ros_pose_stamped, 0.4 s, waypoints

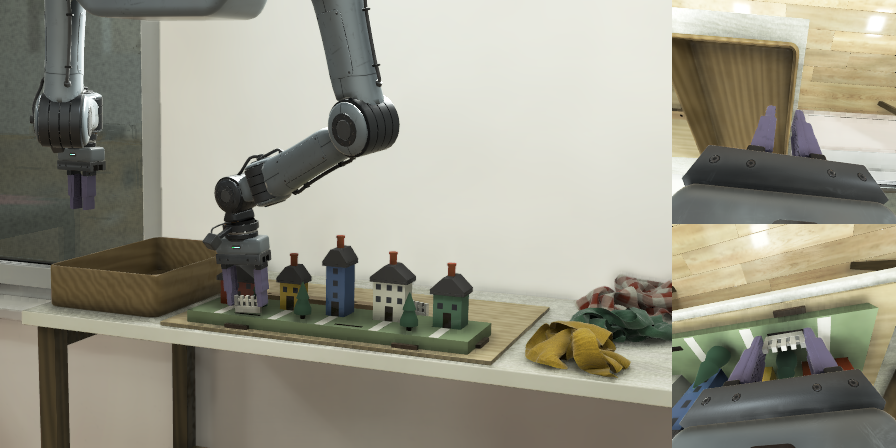R 200 -35 63, 6 -7 -100, 1 100 -6, 54. L 302 418 210, 0 0 -100, 12 99 0, 25. Base. Camera -1636 -990 517, 91 38 -15, 39 -92 1
right_pose: {position: {x: 0.2005, y: -0.0352, z: 0.0632}, orientation: {x: 0.004, y: 0.999, z: -0.033, w: 0.032}}
right_gripper: {position: 0.0543}
left_pose: {position: {x: 0.3019, y: 0.4183, z: 0.2102}, orientation: {x: -0.061, y: -0.998, z: 0.002, w: 0.000}}
left_gripper: {position: 0.0251}
base: {forward: 0.0000, left: 0.0000, turn_left: 0.000}

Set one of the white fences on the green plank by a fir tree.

right_pose: {position: {x: 0.1982, y: -0.0327, z: 0.0588}, orientation: {x: 0.004, y: 0.999, z: -0.025, w: 0.021}}
right_gripper: {position: 0.0449}
left_pose: {position: {x: 0.3018, y: 0.4182, z: 0.2101}, orientation: {x: -0.061, y: -0.998, z: 0.002, w: 0.000}}
base: {forward: 0.0001, left: 0.0000, turn_left: 0.000}
